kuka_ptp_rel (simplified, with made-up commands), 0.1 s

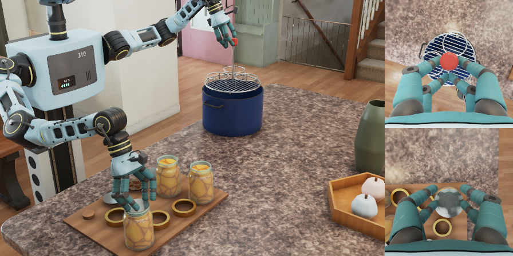R joints 65 22 -41 60 39 -85 110, 694 -241 152, 42 -1 -91, -2 -100 1, 40, tips 19 -28 131, 19 28 131, -19 31 132, -19 -30 131. L joints 139 96 -99 97 -98 106 -74, 398 563 358, 39 13 -91, 31 -95 0, 23, tips 19 20 130, 19 -19 131, -19 -5 130, -19 5 130. Torso joints 795. Base. Camera 1426 -877 808, -59 69 -42, 76 64 -2

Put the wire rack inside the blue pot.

R: GRIP(59.3)
R: SET_thumb({thumb_x 0.0, thumb_y -10.4, thumb_z 0.0})
R: SET_index({index_x 0.0, index_y 10.3, index_z 0.0})
R: SET_middle({middle_x 0.0, middle_y 10.0, middle_z 5.5})
R: SET_ring({ring_x 0.0, ring_y -10.0, ring_z 5.5})
L: PTP_REL {A1 -0.40, A2 0.46, A3 -0.28, A4 0.58, A5 -0.06, A6 -0.64, A7 0.22}
L: GRIP(8.1)
